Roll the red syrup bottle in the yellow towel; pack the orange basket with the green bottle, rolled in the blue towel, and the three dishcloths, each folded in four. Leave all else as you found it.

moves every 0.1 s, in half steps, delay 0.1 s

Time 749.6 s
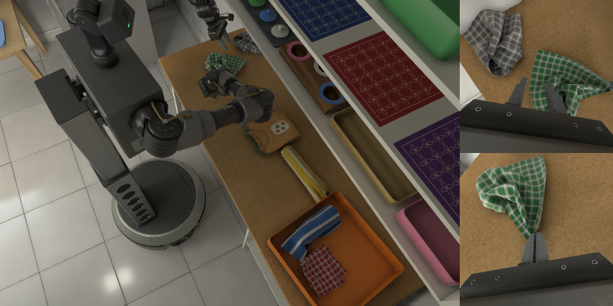C564 R492825493520581555594500466002e528746418 L503812546543589487465503406038e418725561

L550524470497512500500
L550526473497512500500
L546528475500510500500
L542526481500510500500
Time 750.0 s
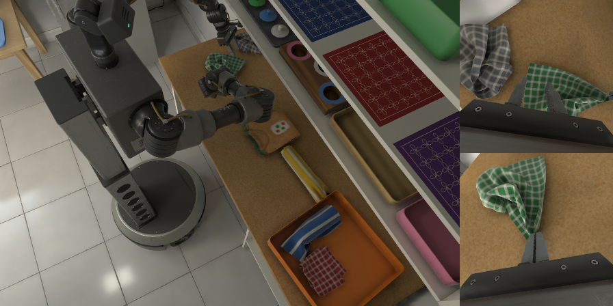C564 R492825493520581555594500466002e528746418 L514817540541589481458501409038e429729554

L532522487500508500500
L524516491498506499500
L512510494
L504502498500500500500
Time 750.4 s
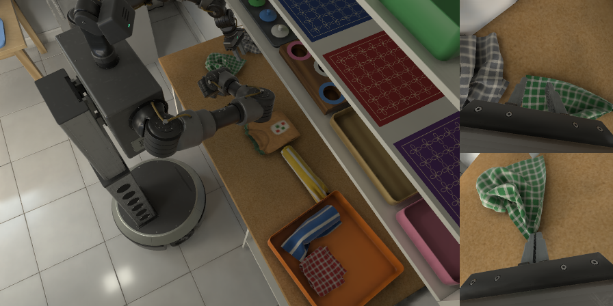C564 R493825493520581555594500466002e528746418 L519821537540589479453500412038e435732550

hold
hold
hold
L506514502
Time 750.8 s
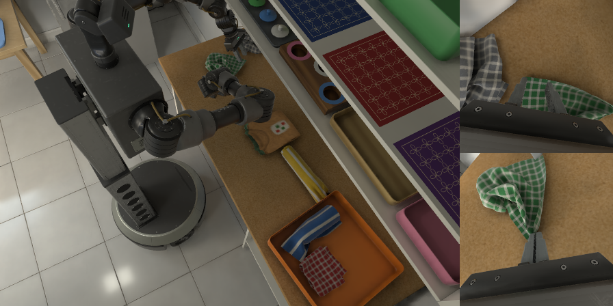C564 R492825493520581555594500466002e528746418 L520821537540589479453500412038e435732549

L513526502
L516536502499500502500
L516532502
L509522502
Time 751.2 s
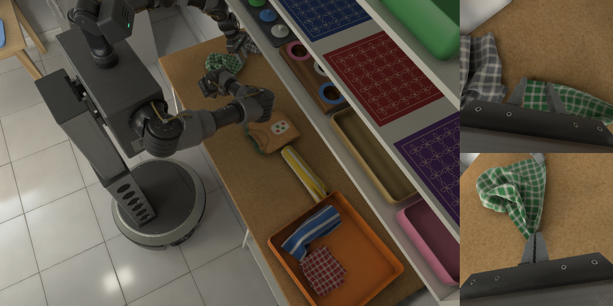C564 R492825493520581555594500466002e528746418 L522826538540589478453499412038e438735546

hold
hold
hold
hold
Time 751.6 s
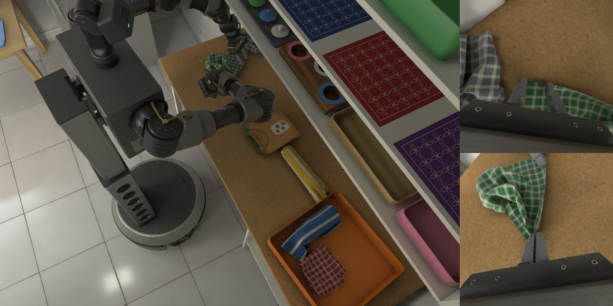C564 R492825493520581555594500466002e528746418 L523828538540589478453499412038e440737544

hold
L501500498
L501504498498500499500
L501506498
L501506498
L501504498500500500493
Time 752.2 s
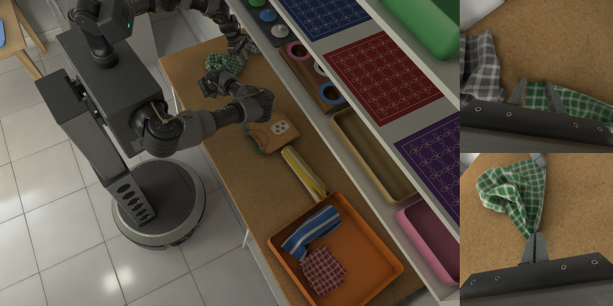C564 R492825493520581555594500466002e528746418 L523829538540589478453499412038e440738544

hold
hold
hold
L502504501500500500494
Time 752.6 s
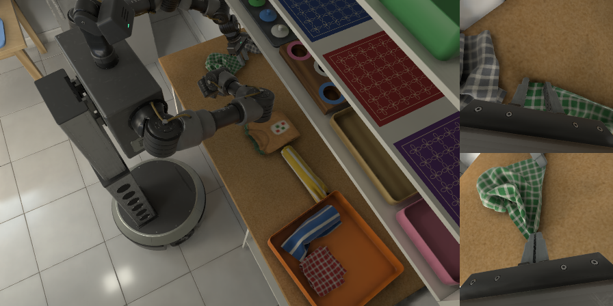C564 R492825493520581555594500466002e528746418 L523829537540589478453499412031e440738543

hold
L502506501503500500497
hold
hold
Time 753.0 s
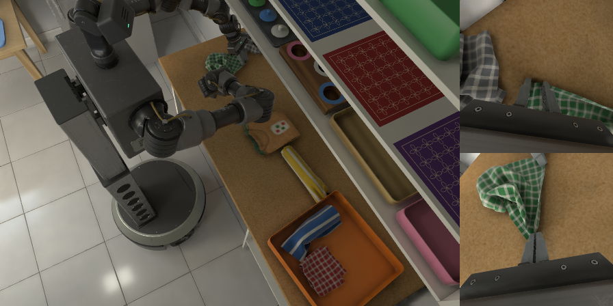C564 R492825493520581555594500466002e528746418 L523829537540589478453499412023e440738543

L502506501500500500500
L502506501500500500496
hold
L500506503500498500497
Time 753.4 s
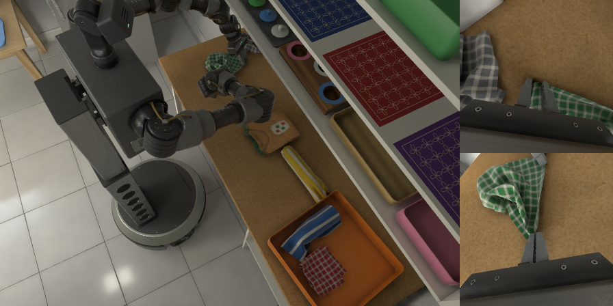C564 R492825493520581555594500466002e528746418 L523829537540589477453499412019e440738543

hold
L502506504503500500495
L502506504503500500500
hold
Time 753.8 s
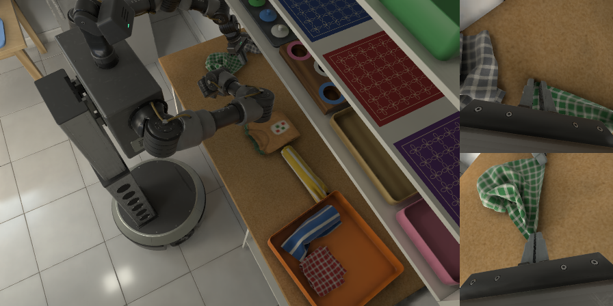C564 R492825493521581555594500466002e528746418 L523829537540589477453499412013e440738543

hold
L500506503502500501494
L500506503502500501494
L499508504501500498495
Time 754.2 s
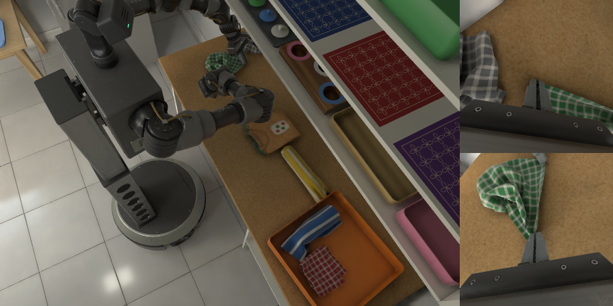C564 R492825493521581555594500466002e528746418 L523829537540589477453499412004e440738543

L499506504501498498500
hold
L500508503
hold
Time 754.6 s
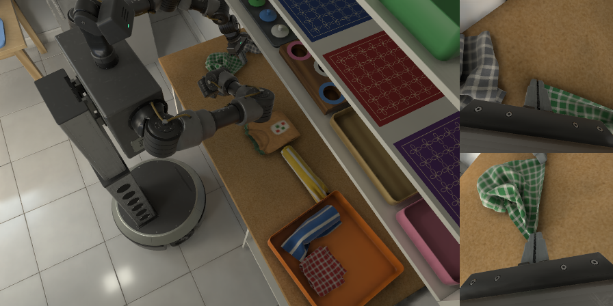C564 R492825493521581555594500466002e528746418 L523829537541588477453499412002e440739544

L500508503502500501500
hold
hold
R502496497 L494500505
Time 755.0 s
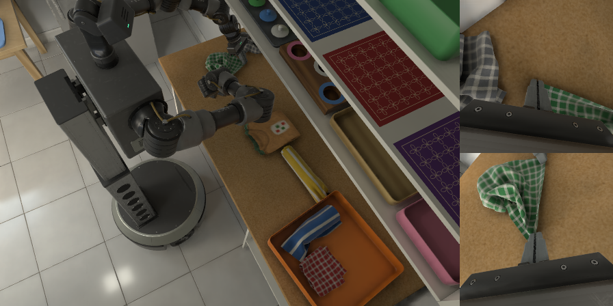C564 R492825493521581555594500466002e528746418 L523829537540589477453499412002e440738543

R505492494500496500500 L485492506500500500500
R508486489503492500500 L478482506496500495500
R510482483505490496500e526480472 L475474504494500491500
R516478475508486496500 L468472499492500487500
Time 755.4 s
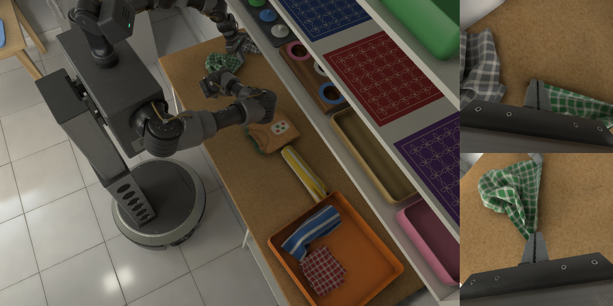C564 R494823492519580557595500469002e529745416 L520827538542588476453499412002e437737547

R520476473509484494500 L466470495490500483500
R523474470510482493500 L466470492489500482500
R522470474510482493500 L467466490489500482500
R520468477510482493500 L468464489489502482500
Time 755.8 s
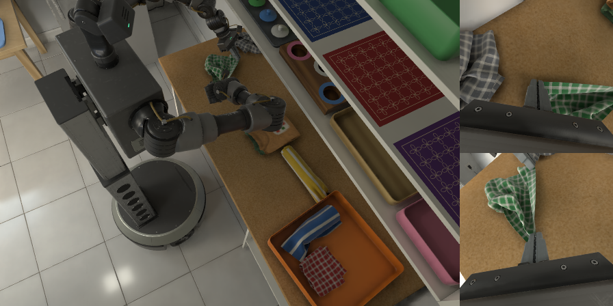C564 R498818486515575565598496481002e537741403 L513820536553580470453498412002e420737558

R517466480510482493500e524482445 L468462489489502482500
R516462482510484493500e523480447 L471458488489502484500
R516458485512484491500e521482446 L473456490489502484500
R518458483512484491500e518486443 L474454488489504484500
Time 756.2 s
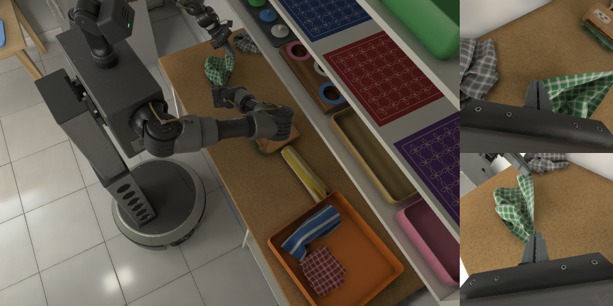C564 R501811483512570570599493491002e541738395 L508813534560572465452498412002e410737562

R515456484512482494500e516484442 L472454487490504483500
R515454486512484494500e515478446 L474452488490504483500
R515452486512484494500e510484447 L474452488490502483500
R515452486514486495500e510488440 L475448486490502483500
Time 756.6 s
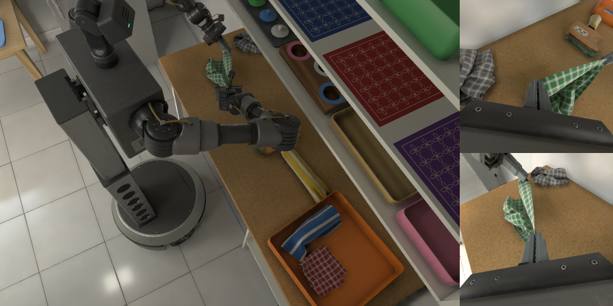C564 R505801479506563577599487502002e545733382 L502802531568561459449498414002e397736566

R518448486517488498500e508490436 L475446484490504483500
R518446486517488500500 L476444482490506483500
R521442486517488500500 L476444479490504483500
R520442487517488500500 L477440478492504481500
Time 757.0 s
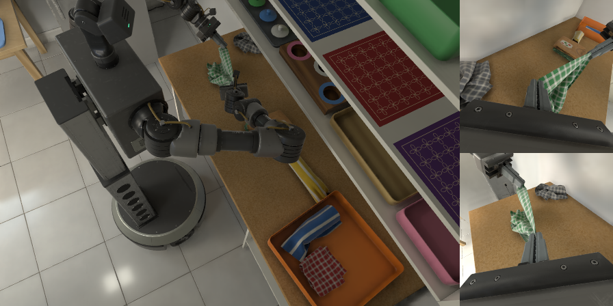C564 R509790477500554584599486509002e546730369 L497791528573550453447498415002e387736568

R518440489517490500500 L480438480492504481500e459492504
R516440492517490500500 L482440484492504484500e466486505
R516440495516490502500 L486440485491504486500e472486504
R518440496515492504500 L488440486492504487500
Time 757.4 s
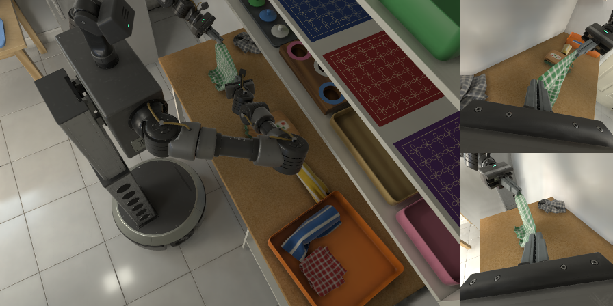C564 R511780475494545589598485514002e546728362 L494781524577540449445500417002e381734569

R520438497514494505500 L490438490493504490500
R516444499514494505500e499480472 L492444491494504491500
R513448500514494505500e497484480 L493450492495504494500
R510462500510496503500e498488486 L495462496496504495500
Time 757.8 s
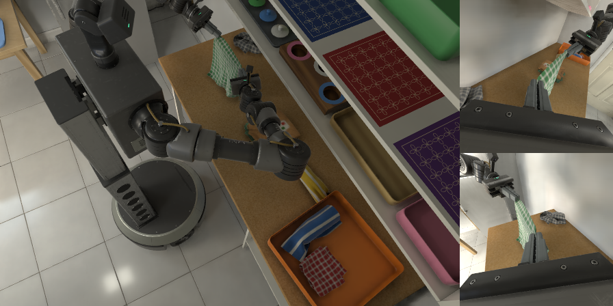C564 R515768475488536593598487517002e546724355 L492769522578531446443500418002e377732569

R510472500507498500500 L497470498498502496500
R507484500 L498484499
R503494500502500501500 L500494500498500499500
hold
